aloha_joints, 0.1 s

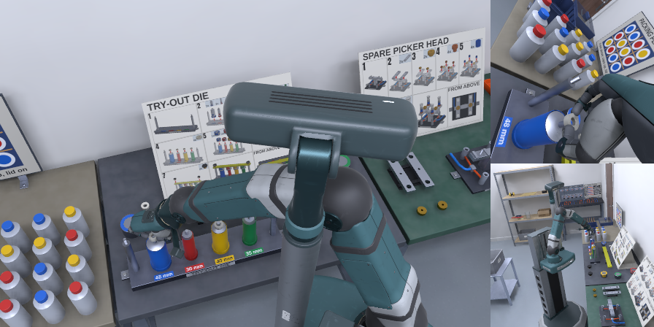R joints -91 21 109 11 -16, 44 566 142, 17 4 -98, -24 97 0, 9, tips 17 31 106, 18 64 107, 6 45 63. Torso joints 625. Base. Camera -392 78 1166, 56 30 -77, 46 -89 -1
[-1.591, 0.368, 1.911, 0.195, -0.286, 0.09, 0.017, 0.031, 0.106, 0.018, 0.064, 0.107, 0.006, 0.045, 0.063, 0.625, 0.000, 0.000, 0.000]

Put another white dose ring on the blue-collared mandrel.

[-1.591, 0.376, 1.915, 0.183, -0.286, 0.00, 0.018, 0.036, 0.105, 0.018, 0.059, 0.105, 0.006, 0.045, 0.062, 0.625, 0.000, 0.000, 0.000]
